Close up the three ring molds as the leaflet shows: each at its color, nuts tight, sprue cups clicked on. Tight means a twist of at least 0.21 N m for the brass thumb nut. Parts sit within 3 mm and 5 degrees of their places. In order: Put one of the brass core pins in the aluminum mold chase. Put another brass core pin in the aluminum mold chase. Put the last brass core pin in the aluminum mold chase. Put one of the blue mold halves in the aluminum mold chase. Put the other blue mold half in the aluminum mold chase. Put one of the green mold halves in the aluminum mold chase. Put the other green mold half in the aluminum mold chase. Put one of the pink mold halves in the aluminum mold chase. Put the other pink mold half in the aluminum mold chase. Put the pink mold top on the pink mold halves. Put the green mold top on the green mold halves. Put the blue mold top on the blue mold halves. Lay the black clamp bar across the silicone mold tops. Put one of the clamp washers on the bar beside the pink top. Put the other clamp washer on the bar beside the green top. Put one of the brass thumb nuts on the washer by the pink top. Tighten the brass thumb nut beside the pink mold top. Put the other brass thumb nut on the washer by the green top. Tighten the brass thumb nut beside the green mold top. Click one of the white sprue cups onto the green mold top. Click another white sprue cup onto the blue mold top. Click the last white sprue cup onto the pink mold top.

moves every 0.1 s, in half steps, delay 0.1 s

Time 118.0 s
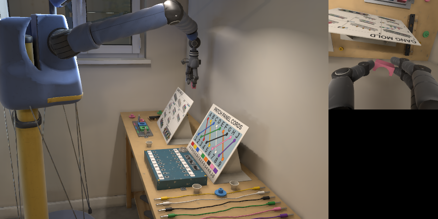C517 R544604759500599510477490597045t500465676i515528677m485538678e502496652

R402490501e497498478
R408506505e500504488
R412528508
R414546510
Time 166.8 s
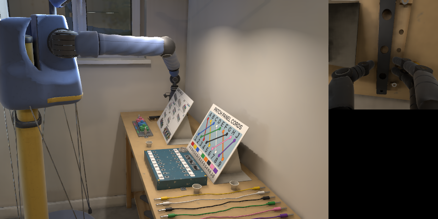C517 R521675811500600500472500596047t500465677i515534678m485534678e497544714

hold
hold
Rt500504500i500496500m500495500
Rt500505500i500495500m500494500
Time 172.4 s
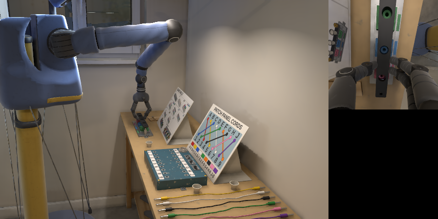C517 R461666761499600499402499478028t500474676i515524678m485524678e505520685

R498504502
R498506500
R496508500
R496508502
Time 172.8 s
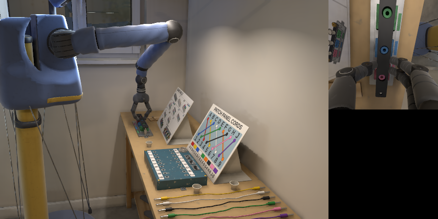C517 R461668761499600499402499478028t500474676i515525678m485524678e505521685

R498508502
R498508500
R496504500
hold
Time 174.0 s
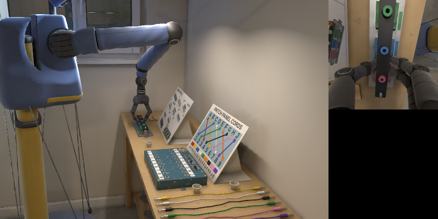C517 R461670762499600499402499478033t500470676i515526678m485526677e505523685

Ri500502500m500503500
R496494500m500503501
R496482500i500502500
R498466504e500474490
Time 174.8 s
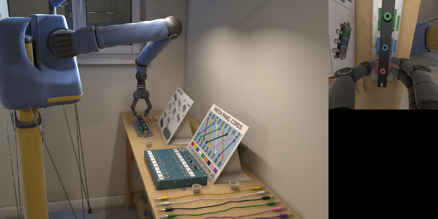C517 R462661763500600499402499478036t500471676i515529678m485529678e504516685

R509484526
R505494520
R502498514502500498500
hold
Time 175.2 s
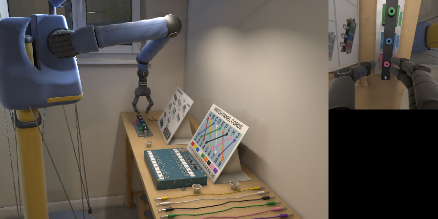C517 R463658768499600499402499479037t500470676i515529678m485529678e503513687

R498498502
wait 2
Rt500497501i500503501m500503501
Rt500484505i500518505m500518504
Rt500464506i500534505m500540505
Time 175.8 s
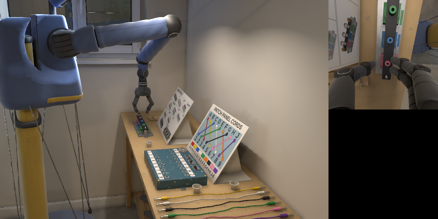C517 R464658769500600500402500479038t500469677i515529678m485529678e503514687

Rt500451502i500551501m500548501
Rt500455496i500546496m500544496
Rt500474495
Rt500486495m500514496
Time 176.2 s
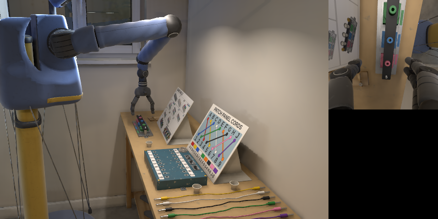C517 R464658769500600500402500479133t500422681i515578682m485577682e503514687

Rt500493497
hold
R496492500t500507500i500492500m500492500
R496482500t500513501i500489500m500488500
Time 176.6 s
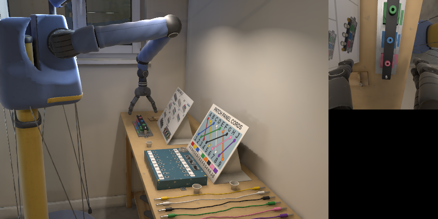C517 R464658769500600500402500479153t500407676i515590679m485590678e503514687

R498474504t500513500i500490499
R502470512t500509499i500491499m500490499
R505476520t500507499i500490499m500490499
R507484526t500506500i500489500m500489500
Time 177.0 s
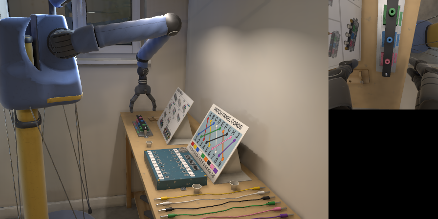C517 R464654769500600500402500479136t500421677i515578679m485578679e503511686

R509490530498502500500t500506500i500488500m500488500
R511494532500504500500t500507500i500488500m500488500e495498520
R507496530500504500500t500507500i500488500m500488500
R509496530500504500500t500508500i500488500m500488500
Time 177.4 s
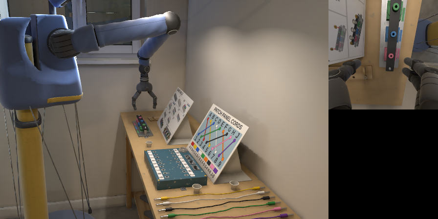C517 R466652775500600500402500480111t500430677i515563678m485563678e502509690

R509498530500504500500t500508500i500488500m500488500
R509502530t500509500i500488497m500488496
R507506530500504498500t500509500i500488491m500488490
R507510530t500510500i500487485m500487484
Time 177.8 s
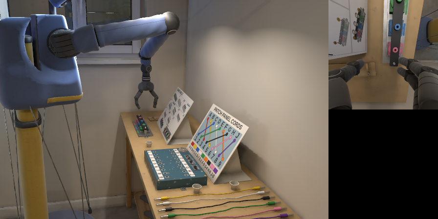C517 R469652781499600500401499483087t500439677i515549678m485548677e501510695

R507510528502504500500t500509500i500488485m500488486
R509512528502504500500t500511494i500489490m500489491
R507514526500504500500t500512489i500490496m500490497
R507514528500504498500t500512485i500490499m500489499
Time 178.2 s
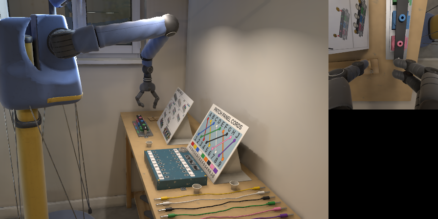C517 R471655788499600500401499486059t500451676i515533661m485532661e500513699

R507514528500504498500t500513487i500493500m500495500
R507514526500504500500t500510492i500495500m500495500
R507514526502504500500t500507497i500495500m500496500
R507514524t500505499e495514520
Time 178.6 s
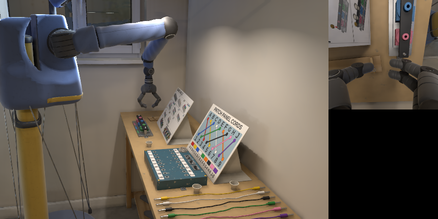C517 R473658793500600499401499489034t500467659i515523660m485523660e499517704

R507516524500504498500t500505500
R507516526500504498500t500508500i500499500
R507516526500504500500t500506500
R507516526500504500500t500505500
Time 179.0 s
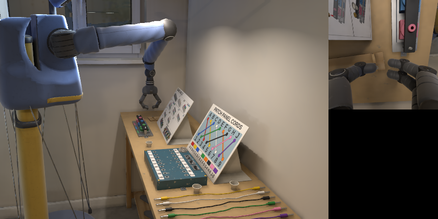C517 R475662798500600500400500492025t500473659i515520660m485520660e498520709

R507516524500504498500t500501499i500498499m500498499
R507516524502504498500t500501500i500501500m500499500
R507514526502504500500i500501500m500501500
R507516526500504500500i500501500m500501500
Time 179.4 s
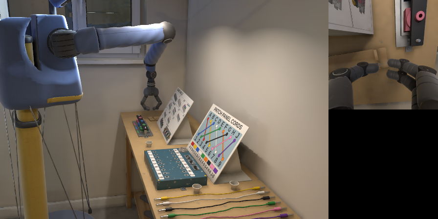C517 R478666804500600500400500495019t500478658i515519660m485519660e497524713

R507516524
R507518524500502498500
R505518520
R502518514
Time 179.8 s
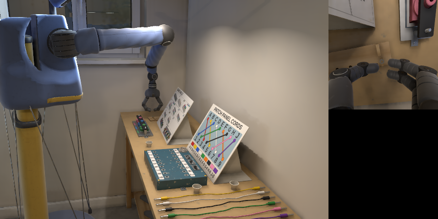C517 R480670809500600500400500497019t500478659i515520660m485520660e495528718

R500516510
R498512504
hold
R498500502
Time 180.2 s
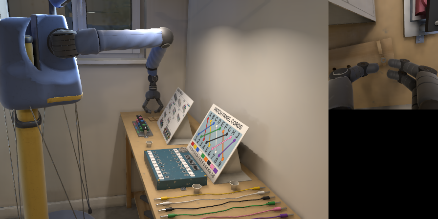C517 R481674811500600500400500497019t500478659i515520660m485520660e494531720

R496498502
hold
hold
R498506500
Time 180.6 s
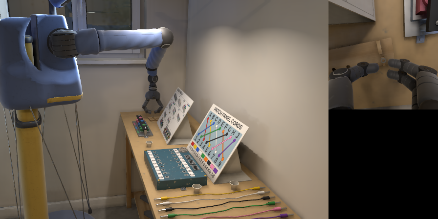C517 R480674811500600500400500497019t500478659i515520660m485520660e494531720

R498514500
R498520500e498514506
R498520502e498514506
R496516502e498516506
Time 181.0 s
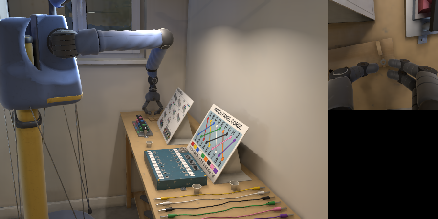C517 R480677811500600500400500497019t500478659i515520660m485520660e494533721

R498512500e502516504
R498504500e500508502
hold
R498498500
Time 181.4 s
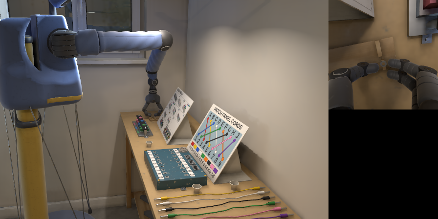C517 R480681811500600500400500497019t500478659i515520660m485520660e494535721

Rt500505500i500496500m500496500
Ri500495500
Rt500505500m500495500
Rt500504500i500495500m500495500
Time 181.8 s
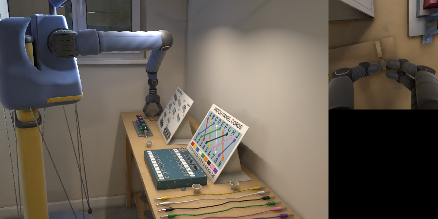C517 R481681811500600500400500497012t500482659i515516660m485517660e494535721

Rt500503500i500495500m500495500
Rt500503500i500495500m500501500
Rt500504500i500495500m500501500
Rt500500499i500500499m500499499
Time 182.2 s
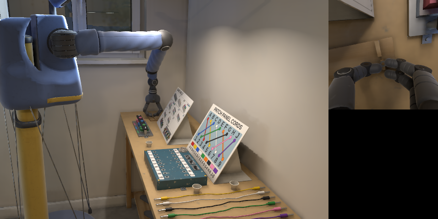C517 R480681811500600500400500497005t500486659i515512660m485514660e494535721

Rt500501498i500499499m500496499
Rt500501498
Rt500502499m500496499
Ri500499500
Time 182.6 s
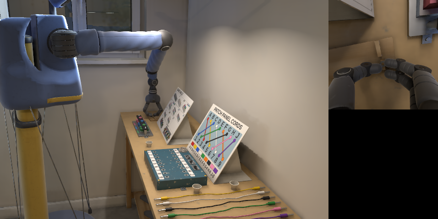C517 R480681811500600500400500497004t500486658i515511659m485514660e494535721

hold
hold
R498488500
R496476500
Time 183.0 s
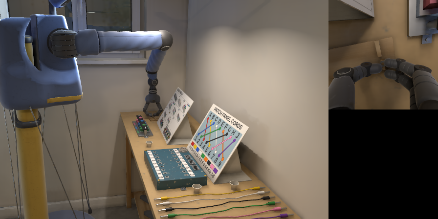C517 R480680811500600500400500497004t500486658i515511660m485514660e494535721

R494464498
R490458492
R480456483
R467458473
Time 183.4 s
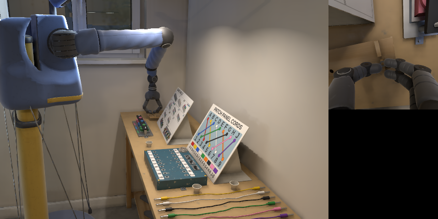C517 R479673810500600500400500497004t500485659i515511659m485513660e495530719

R455460459500498500500e509472474
R449460449500496500500t500503498i500498499m500497499e511470468
R447470447498496502500t500502499e509478472
R447482447498496502500e509488474
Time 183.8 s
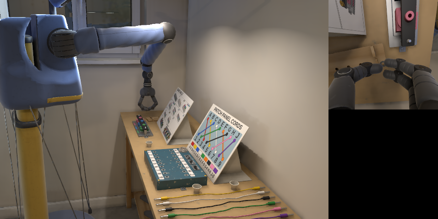C517 R470665800501600501400501495001t500487658i515511660m485510659e497523713

R449494451498496500500t500502499e507496480
R451500455500496500500e509502478
R457504461e506508486
R467506471498498502500
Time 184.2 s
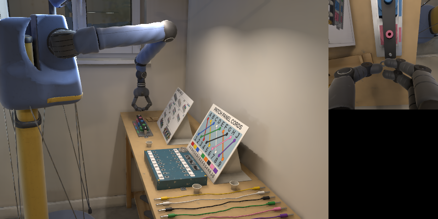C517 R459664790501600501400501492000t500487658i515511660m485509659e499521708

R480512483
R488514490
R494512496
R496506500
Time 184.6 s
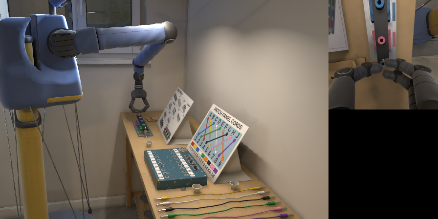C517 R456667787500600500400500492000t500487658i515511660m485509659e499523706

hold
R496500500
hold
R498498500
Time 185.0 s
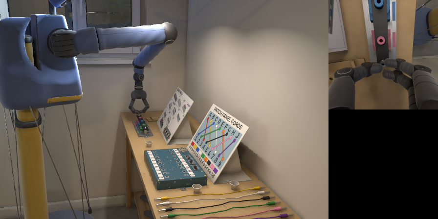C517 R456668786500600500400500492000t500487658i515511660m485509659e499524707

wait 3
R498502502
R498506502
R498506502
R498504502
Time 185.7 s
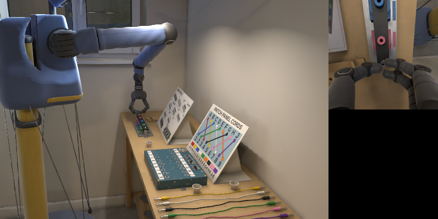C517 R456669787500600500400500492000t500487658i515511660m485509659e499525707

R496502500
R496502500
R498504500
R498506502
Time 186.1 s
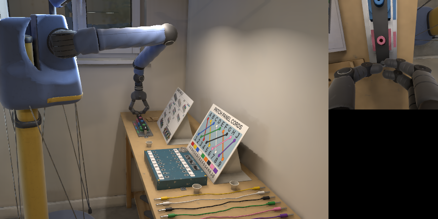C517 R456670787500600500400500492000t500487658i515511660m485509659e499525707

R496506502
R496504502
hold
hold
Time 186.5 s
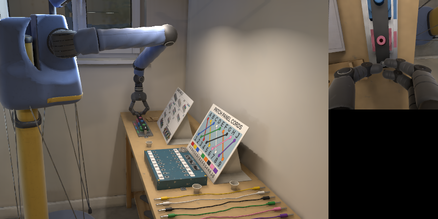C517 R456671787500600500400500492000t500487658i515511660m485509659e499527707

hold
hold
Rt500499500i500501500m500504501
Rt500495500i500505500m500507501
Ri500506500m500508501
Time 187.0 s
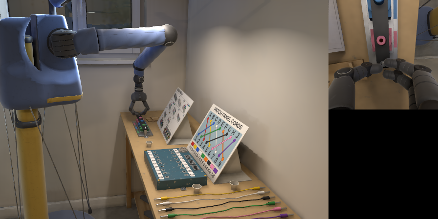C517 R456671787500600500400500492002t500487658i515511660m485511659e499527707

R498498500t500495501i500506501
hold
Ri500501500
hold
hold
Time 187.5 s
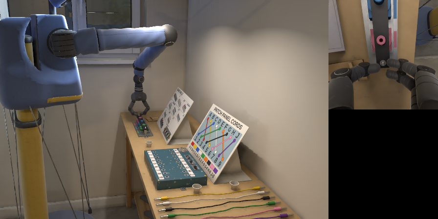C517 R456671787500600500400500492014t500481659i515517660m485517660e499527707

hold
R498490502
R498478500
R502470502t500498500i500503500m500502500
R508468506e500478494
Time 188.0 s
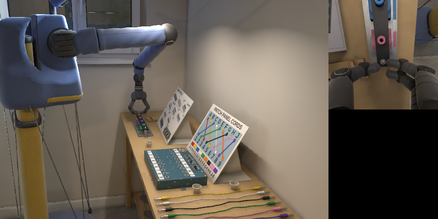C517 R456669787500600500400500492014t500481659i515517660m485517660e499525707

R522474513m500502500e498480498
R539480523500502500500e500490496
R557488532500504500500e500496498
R573492540500506500500e498498504
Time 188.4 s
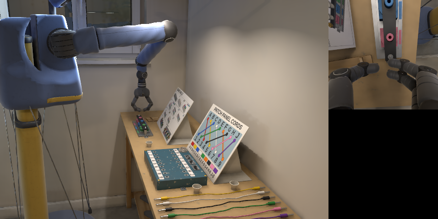C517 R463664790500600500400500493018t500479659i515520660m485519660e499521706

R583494546500508500500
R591494549500510498500
R591496551500510498500
R591496551500508498500e491512528
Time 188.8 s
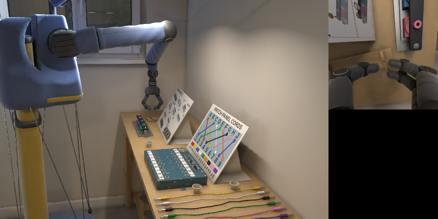C517 R482663800499600499400499499018t500479659i515520660m485519660e499521708

R591498551502508498500e489508530
R593498551502508498500
R591498551500510498500
R593498551500510498500
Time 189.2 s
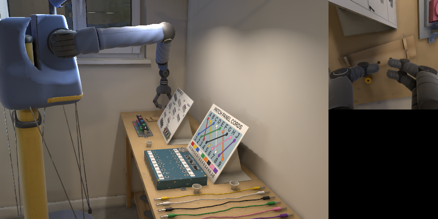C517 R503663811499600500400499505018t500479659i515520660m485519660e496523714

R591504551502508498500
R589510548502508496500
R583514546502508496500e466542567
R567520540500506496500
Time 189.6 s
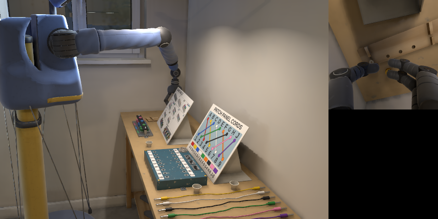C517 R523665821499600500401499512018t500479659i515520660m485519660e492530725

R551522531500504496500
R537526523e469566545
R526526515502502498500e475562535
R514524508e479550527
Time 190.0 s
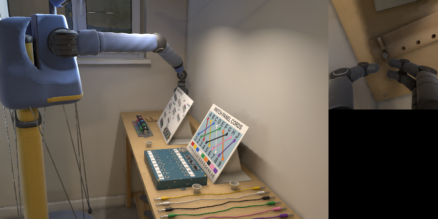C517 R534669827499600500401499514018t500479659i515520660m485520660e485540737

R506514506
R498512502
R494506500
R496500498500500498500
